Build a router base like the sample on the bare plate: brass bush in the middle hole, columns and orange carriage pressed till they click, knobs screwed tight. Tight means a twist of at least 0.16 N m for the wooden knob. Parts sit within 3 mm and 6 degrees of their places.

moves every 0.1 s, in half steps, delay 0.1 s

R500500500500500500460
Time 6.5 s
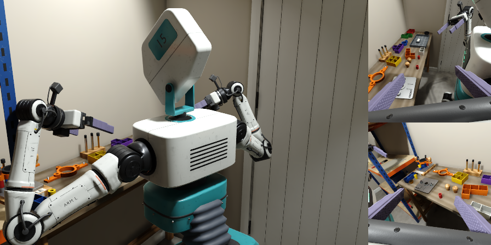C517 R496608628412542478495538592128e586648639 L429595543540546579592484464128e401632458

R491508502498496498460
R476520505498492491460
R464528504500490484500
R457532500503490478460
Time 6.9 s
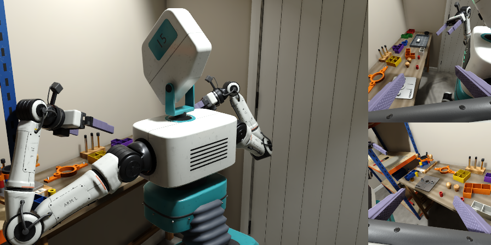C517 R493610628415546473493539592111e586646640 L429595543540546579592484464128e401632458

R456534496504490474460
R458530495504492474475e540366523
R472522496505496479500e530376513
R487514503504504484500e513420505
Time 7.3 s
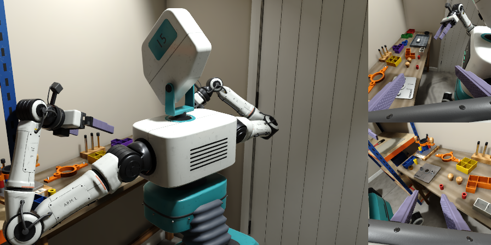C517 R484618627428562469493538592057e593623646 L429595543540546579592484464128e401632458

R493510505503506486500
R491510504503506486500
R487510501504504484500
R488510499505504485500
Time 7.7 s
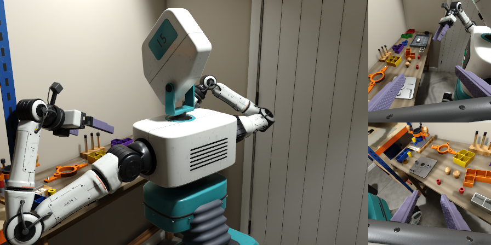C517 R482620628434571473501536593057e589616651 L429595543540546579592484464128e401632458

R490510500505504485500
R492510500506504483500
R490514506511516472500
R489520514522534458500
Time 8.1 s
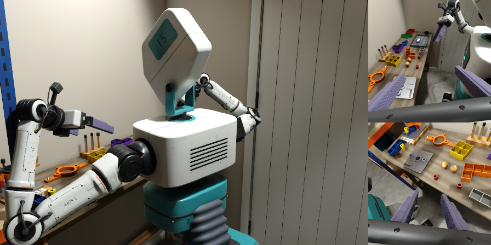C517 R480622628444580479509531595057e575617657 L429595543540546579592484464128e401632458

R492516519528544457500e387428530 Le500498500
R496508520528548465500e421408513
R500504516521544478500e455414500
R500502510514534491500e475440494
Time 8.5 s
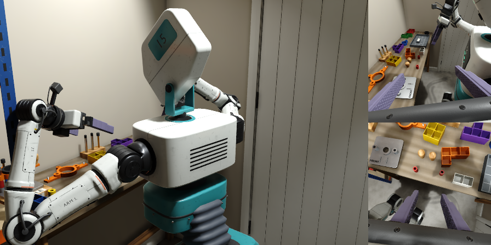C517 R478625632468594511545505589057e553603663 L429595543540546579592484464128e401632458

R499500504507520497500e491466496
R500500502502508500500
R500500500
hold
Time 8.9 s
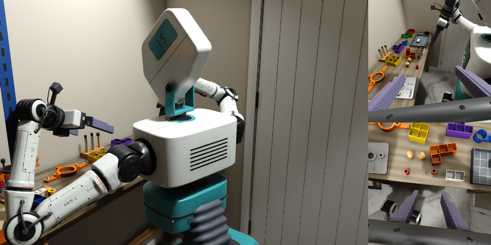C517 R478625633472594519557500582057e550594663 L429595543540546579592484464128e401632458

hold
B500500502
B500500506
B500500512
B500500518
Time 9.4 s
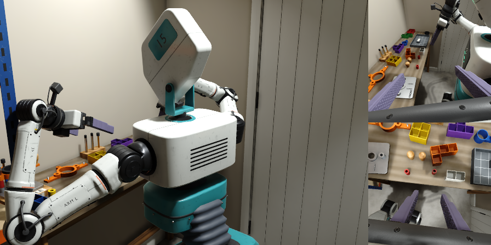C517 R477626633472594519556500583057e549595663 L429595542539546580592484464128e401632457

B500500524
R498500500 B500500530
B500500536
B500500542
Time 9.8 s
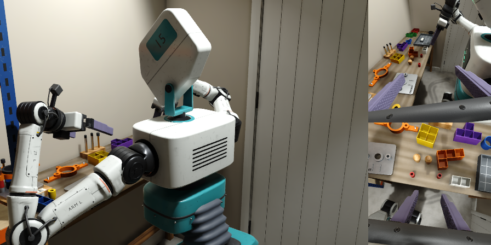C517 R471626630470594517550500587057e540595665 L429595536533546582594484471128e407632449

L500500498 B500500547
B500500552
B500500556
B500500560
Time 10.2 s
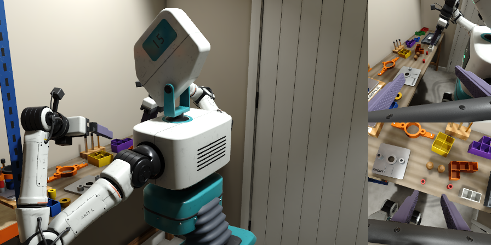C517 R458626623468594512537500593057e521595668 L429595525521546586597484485128e421632436

B500500565
B500500569
R498500498 B500500572
B500500575
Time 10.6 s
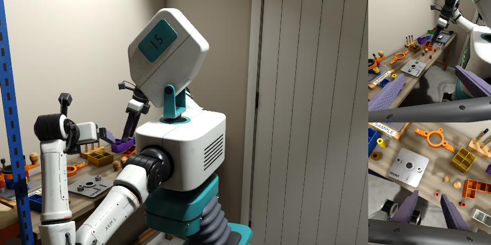C517 R442626611466594506518500598057e495595668 L433595509504546589599484504128e442632420

B500500578
B500500580
B500500581
B500500583
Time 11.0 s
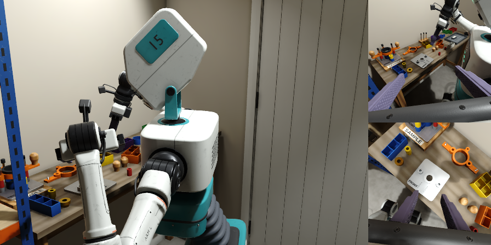C517 R426626593466594498495500600057e464594660 L442595491483546587595484527128e471632407

B500500584
B500500584
B500500584
B500500584
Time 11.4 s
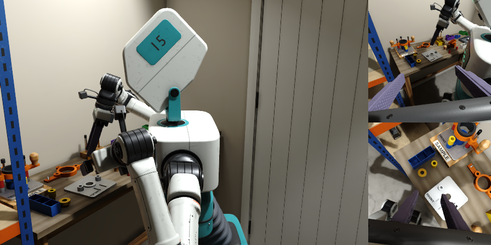C517 R414626569468594489469500595057e434594644 L455595476461546580585484550128e505632402

B500500583
B500500582
B500500580
B500500578
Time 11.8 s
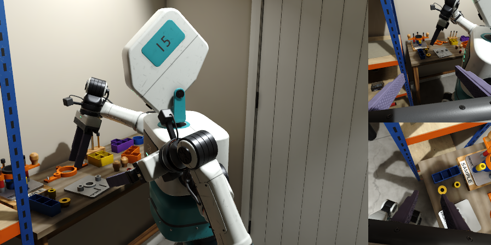C517 R409626544471594482446500584057e409594621 L472595464442546568569484570128e539632405

B500500575
B500500572
B500500569
B500500565
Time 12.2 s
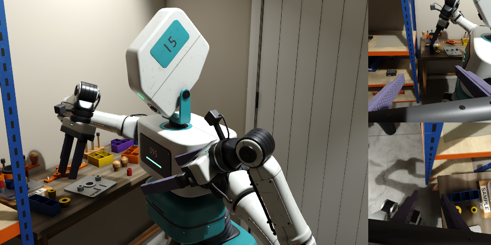C517 R410626520476594476428500570057e392594596 L490595457428546552551484584128e569632415

B500500561
R500500502 L500500500 B500500556
B500500552
B500500547
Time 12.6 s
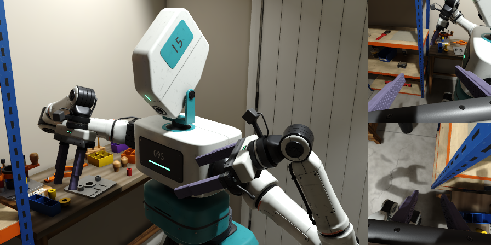C517 R414626502481594471416500555057e383594573 L506595454420546538534484592128e591632428

B500500542
B500500536
B500500530
B500500525
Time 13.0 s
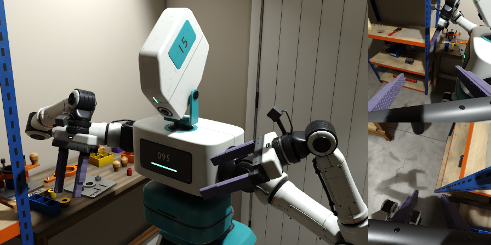C517 R420626490485594469410500543057e379595556 L516595455415546527522484596128e604632440

L498500500 B500500519
B500500513
R498500502 B500500507
B496500502
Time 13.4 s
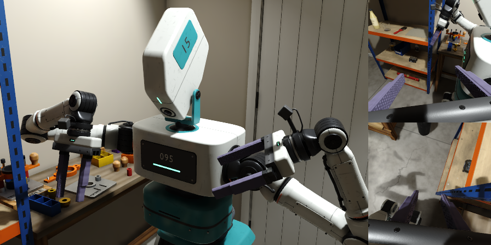C517 R423626484487594468407500538057e378595548 L521595455414546522516484597128e610632446

B486500499
B471500499
B457500500
B447500500
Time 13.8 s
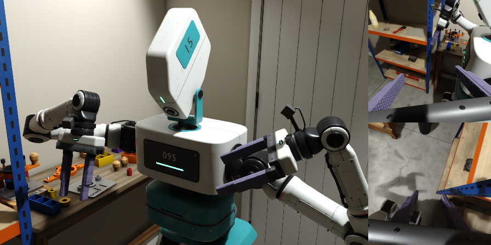C517 R426626489488594469407500538057e382595553 L524595459414546522516483597128e614632451

B443500500
B444500500
B450500500
B461500500
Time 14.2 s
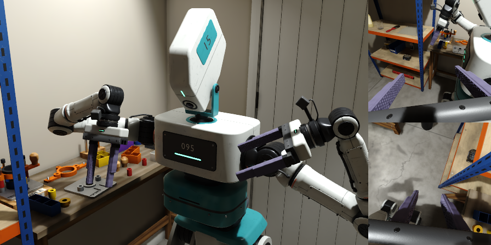C517 R440626509487594468407500538057e395595572 L539595480414546522516484597128e628632470

B474500500
B489500499
B499500495
B502500487
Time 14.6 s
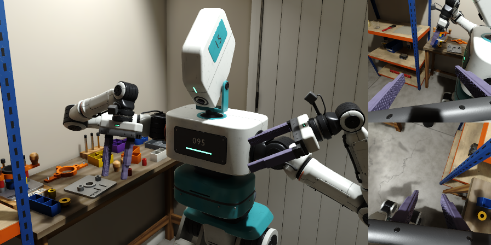C517 R447625520487594468407500538057e403595583 L546595490414546522516484597128e635632481

B501500476
L500500502 B500500466
R500500502 B500500457
L498500500 B499500448
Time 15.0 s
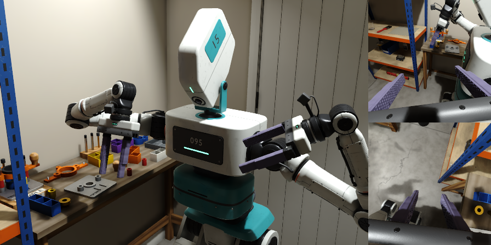C517 R444626525485594469410500544057e403595591 L540595489416546528523484596128e628632474

R500500502 B499500440
B500500434
B500500429
L498500500 B500500426
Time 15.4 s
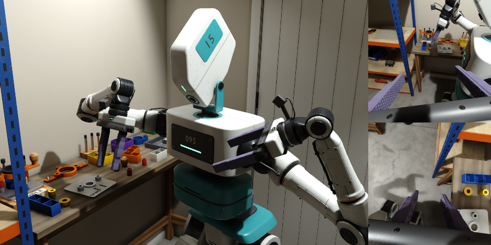C517 R437626542480594472419500559057e409595614 L525595489422546542539484591128e610632459

B500500423
B500500421
B500500421
B500500423
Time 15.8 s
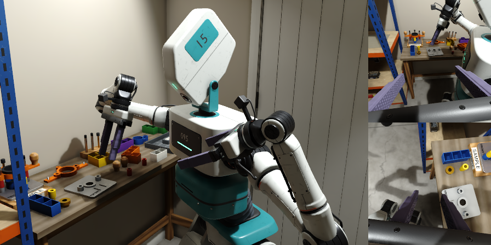C517 R433626565474594478435500576057e423595642 L506595494434546559559483579128e581632444

B500500426
B500500430
B500500436
B500500443
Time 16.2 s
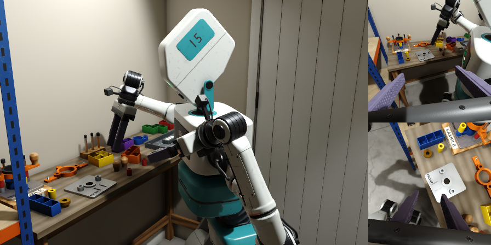C517 R434626589470594484454500589057e442595666 L490595502449546573576483563128e551632437

B500500450
B500500459
B500500468
L502500498 B500500478
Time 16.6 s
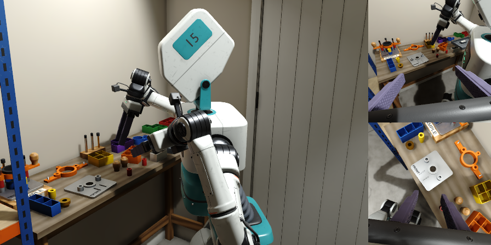C517 R438626604468594489469500595057e458595679 L480595510461546580585483551128e530632436

B500500489
R498500498
hold
hold
